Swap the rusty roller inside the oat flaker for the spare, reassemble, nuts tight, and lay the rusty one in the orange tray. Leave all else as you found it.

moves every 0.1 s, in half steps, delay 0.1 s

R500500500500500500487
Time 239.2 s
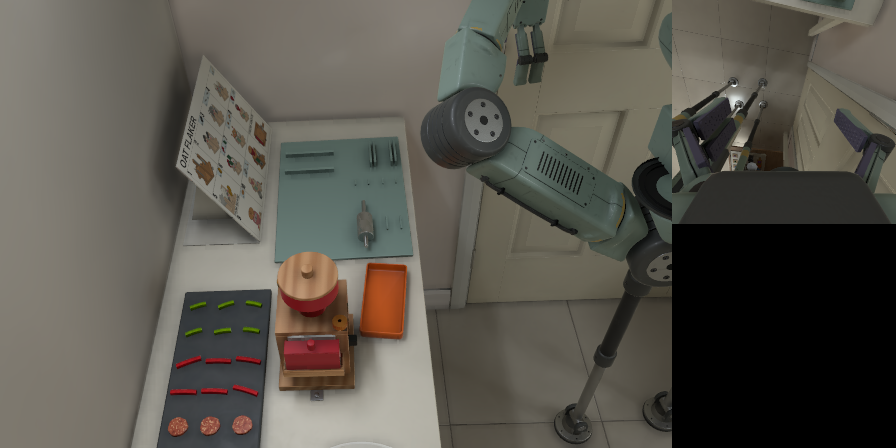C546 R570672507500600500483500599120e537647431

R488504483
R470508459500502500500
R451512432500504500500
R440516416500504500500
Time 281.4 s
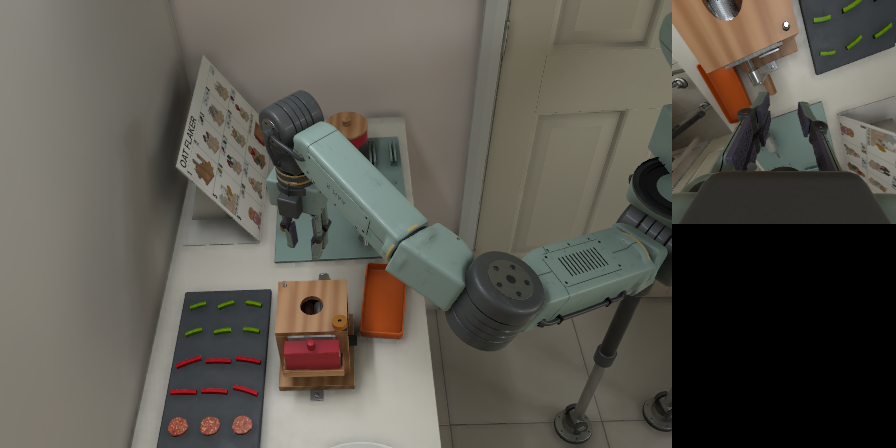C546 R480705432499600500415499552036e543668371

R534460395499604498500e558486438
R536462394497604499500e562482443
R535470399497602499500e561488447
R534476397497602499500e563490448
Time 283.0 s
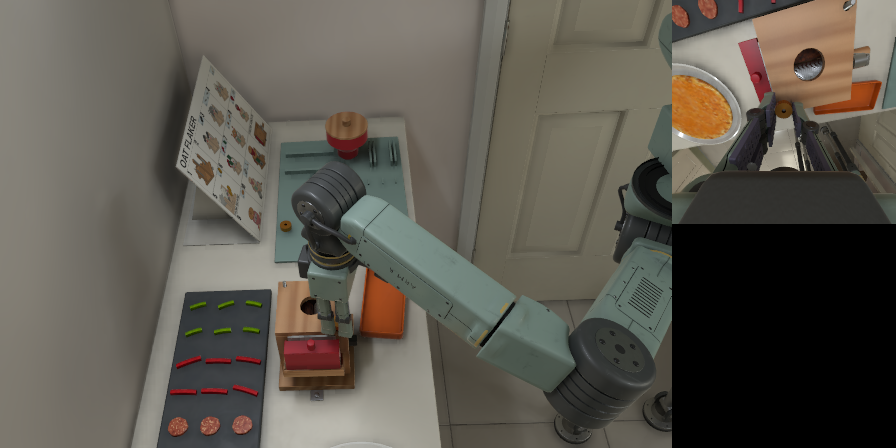C546 R492705397500600501523499597021e564670350

hold
hold
hold
hold
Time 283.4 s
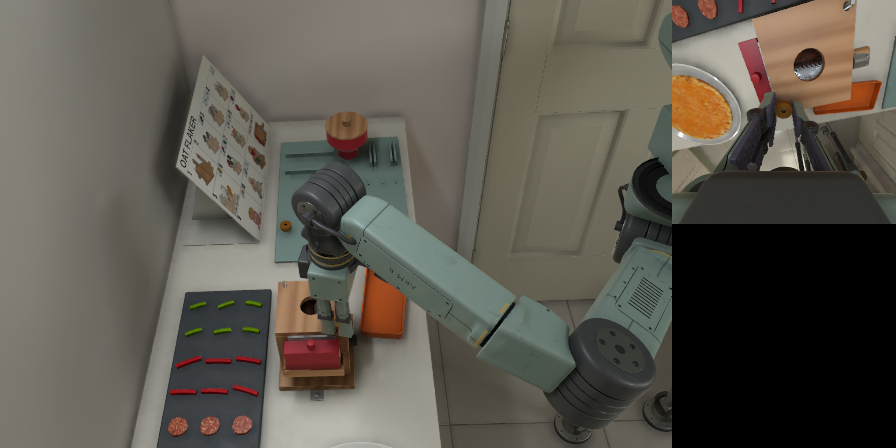C546 R492705397500600501523499597020e564670350

hold
hold
R499500496498448501500
R499500496498400501500
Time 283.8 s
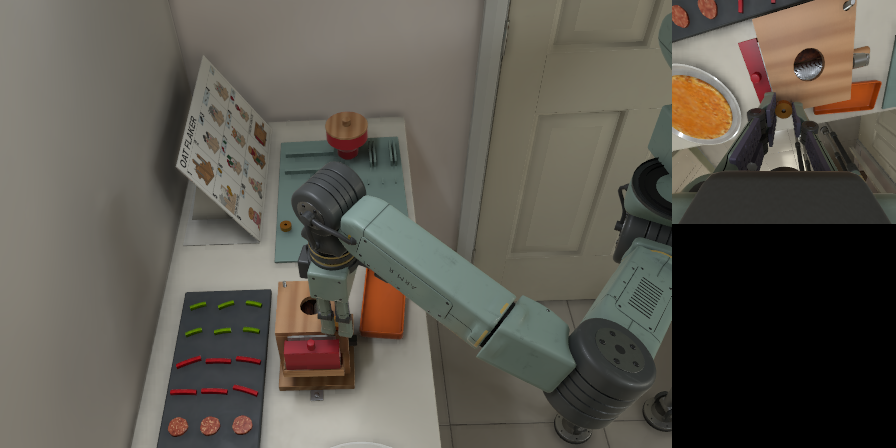C546 R492705397500600501512499599020e565669350

R499500496498374501500
R499500496498370501500
R499500496500370500500
R499500498499370498500e516456512
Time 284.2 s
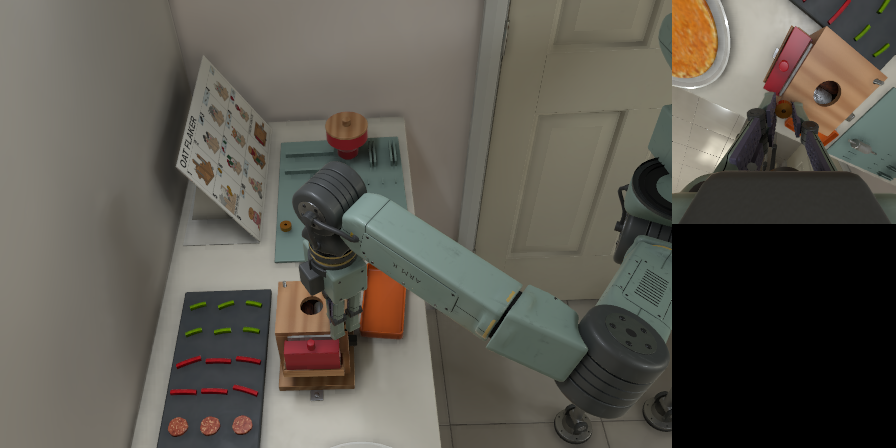C546 R491705397500600501430499571020e567663351

R499500498499372498500e510476505
R499500498499370498500e506484505
R499500498499372498500e498502501
R499500498499370498500e501498502
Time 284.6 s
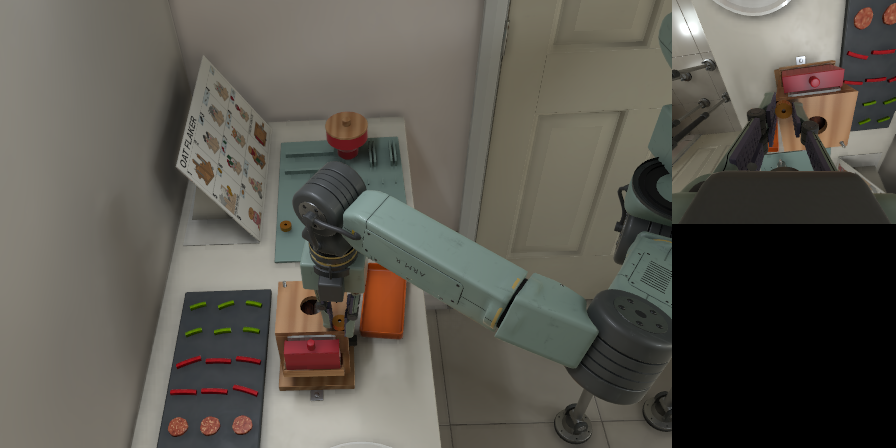C546 R491705397500600500400500490020e569659352

R499500498499372498500e497504499
R499500498500370500500e500498500
R499500498500372500500e501496502
R499500498500372500500e501496502
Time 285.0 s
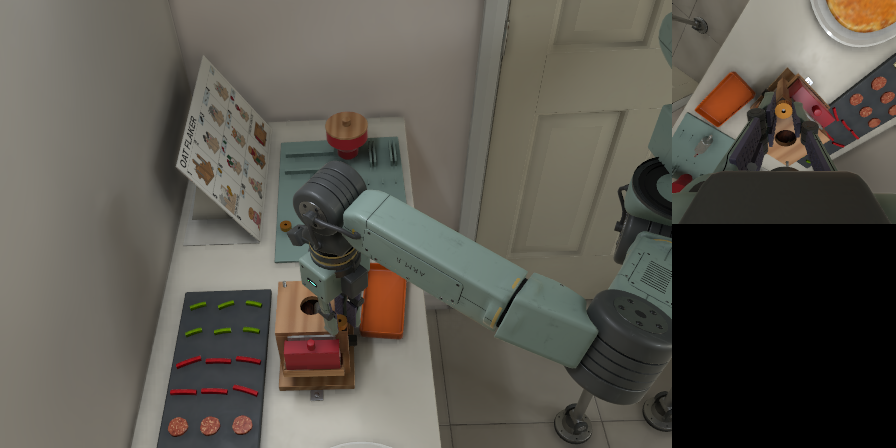C546 R492705397500600500445500416020e569659352

R499500498500370500500e500500500
R499500498500370500500e498502501
R497500499502372499500e500502500
R497500499502372499500e500500500
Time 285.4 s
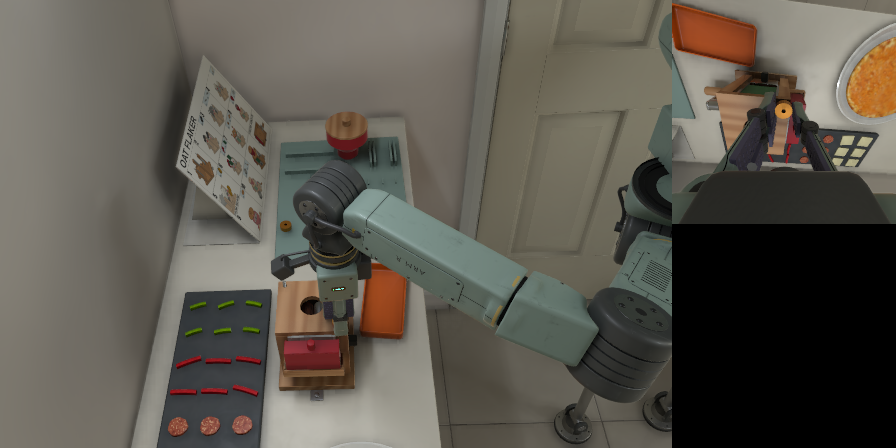C546 R492705397500600500531500405020e569659352

R497500499500370500500e500500500
R497500499500370500500e499502498
R497500499500370500500e499502498
R497500497500388500516e499504498
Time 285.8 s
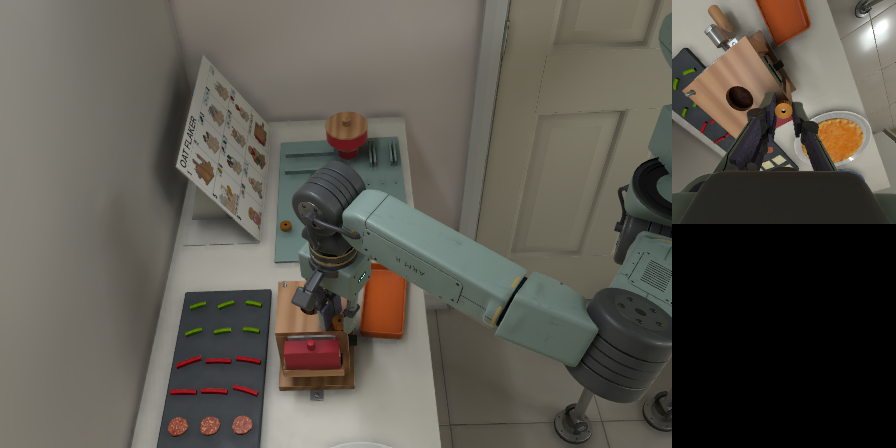C546 R492705397500600500594500466020e569659352

R497500497498472501500
R499502498498562501500
R501500502500616500500
R500500500500624500500e484542490
